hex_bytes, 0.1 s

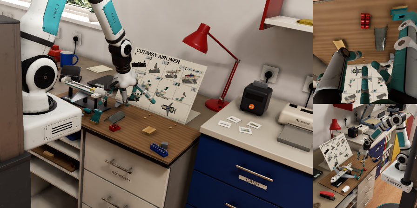R -55 526 1267, 18 95 27, 0 -27 96, 36, tips 0 -26 147, 111 -36 131, 15 22 147, -15 21 147, -112 -37 129. Base. Camera 661, 5 39 92, 99 -13 0

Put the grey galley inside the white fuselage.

7807988228127E29A7C54800800800800800800800800800800800800800800800800800800
